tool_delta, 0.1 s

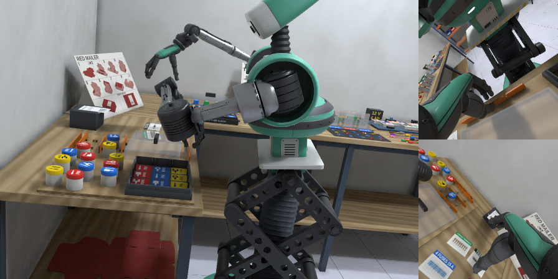R -158 253 1679, -1 100 0, -94 -1 -33, 96, tips 15 -12 123, 21 106 124, 4 106 125, -13 107 122, -28 104 102. L -12 444 1429, 2 100 2, -100 2 -7, 13, tips 15 -32 125, 23 -61 125, 6 -60 125, -10 -40 66, -21 -39 60. Camera 1298, 4 28 96, 99 -13 0

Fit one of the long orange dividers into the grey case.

R500500500 L501501513500500500499t500500500i500501500m500500500r500500500l500500500
